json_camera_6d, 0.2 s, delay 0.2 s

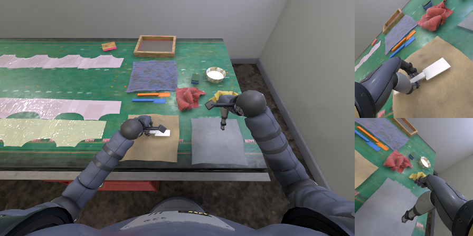R 181 -11 608, 0 58 82, 0 -82 58, 96, tips 15 -12 123, 21 106 124, 4 106 125, -13 107 122, -28 104 102. L -141 66 715, 0 58 82, -1 82 -58, 13, tips 15 -31 124, 24 -59 126, 6 -59 125, -10 -42 56, -22 -42 51. Base. Head 0 55. Camera 1504, 0 -57 -82
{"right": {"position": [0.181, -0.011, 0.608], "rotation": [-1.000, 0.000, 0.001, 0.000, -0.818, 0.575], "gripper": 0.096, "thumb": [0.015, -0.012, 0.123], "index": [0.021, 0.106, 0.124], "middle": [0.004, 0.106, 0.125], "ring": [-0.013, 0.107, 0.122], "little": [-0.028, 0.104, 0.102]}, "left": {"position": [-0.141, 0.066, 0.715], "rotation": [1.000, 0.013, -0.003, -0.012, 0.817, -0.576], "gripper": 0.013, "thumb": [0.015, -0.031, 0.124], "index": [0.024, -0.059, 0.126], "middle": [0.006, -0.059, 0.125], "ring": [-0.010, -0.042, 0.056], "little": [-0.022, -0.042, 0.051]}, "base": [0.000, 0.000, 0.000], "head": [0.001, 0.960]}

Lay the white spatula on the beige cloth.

{"right": {"position": [0.181, -0.011, 0.608], "rotation": [-1.000, 0.000, 0.001, 0.000, -0.818, 0.576], "gripper": 0.096, "thumb": [0.015, -0.012, 0.123], "index": [0.021, 0.106, 0.124], "middle": [0.004, 0.106, 0.125], "ring": [-0.013, 0.107, 0.122], "little": [-0.028, 0.104, 0.102]}, "left": {"position": [-0.141, 0.067, 0.718], "rotation": [1.000, 0.013, -0.004, -0.012, 0.817, -0.576], "gripper": 0.000, "thumb": [0.017, -0.049, 0.119], "index": [0.022, -0.050, 0.123], "middle": [0.006, -0.052, 0.122], "ring": [-0.011, -0.042, 0.056], "little": [-0.021, -0.041, 0.052]}, "base": [0.000, 0.000, 0.000], "head": [0.000, 0.960]}
